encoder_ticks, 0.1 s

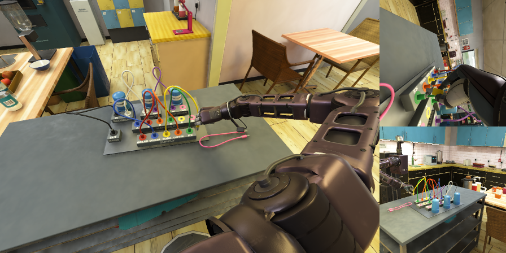R joints 28 90 -56 103 -14 30 42, 437 -323 119, 61 13 -78, 16 95 28, 2, tips 11 29 104, 14 49 106, 6 38 53, -9 36 47, -18 35 43. Torso joints 725. Base. Head -36 49. Camera 114 -49 583, 54 -38 -75, -58 -81 0
2366,3074,1406,3224,1893,2392,2524,2,11,29,104,14,49,106,6,38,53,-9,36,47,-18,35,43,725,0,0,2048,1643,2603

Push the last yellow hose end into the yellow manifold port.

2376,3042,1419,3097,1894,2512,2415,0,18,55,92,18,23,92,6,38,53,-9,36,47,-18,35,43,725,0,0,2048,1642,2603
